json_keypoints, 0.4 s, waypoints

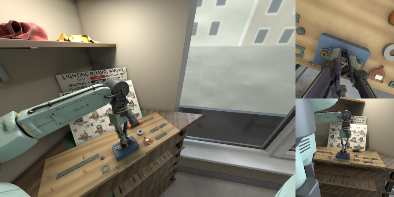R 592 -107 102, 0 2 -100, 44 -90 -2, 12. Base. Camera 236 -44 484, 77 -43 -47, -48 -87 0
{"arm": {"points": [592.3, -109.3, 222.3, 585.1, -92.5, 102.7, 599.0, -121.3, 102.1]}, "base": [0.0, 0.0, 0.000]}

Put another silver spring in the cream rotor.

{"arm": {"points": [593.1, -107.4, 243.3, 585.8, -93.0, 123.3, 599.8, -121.8, 123.3]}, "base": [-0.1, 0.1, 0.000]}
